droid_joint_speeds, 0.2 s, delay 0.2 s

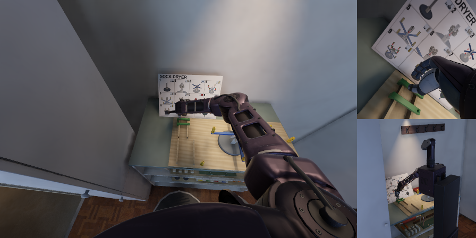R joints 73 22 -114 66 40 -48 93, 611 -122 87, 0 0 -100, 97 -25 0, 21, tips 13 22 105, 20 56 105, 6 56 105, -8 33 56, -18 33 50. Torso joints 899. Base. Camera 125 -16 712, 59 -12 -80, -20 -98 0

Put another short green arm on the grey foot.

[0.00, 0.00, 0.00, 0.00, 0.00, 0.00, 0.00, 0.73, 0.000, 0.000, 0.000, 0.000, 0.000, 0.000, 0.000, 0.000, 0.000, 0.000, 0.000, 0.000, 0.000, 0.000, 0.000, 0.000, 0.000, 0.000, 0.00]
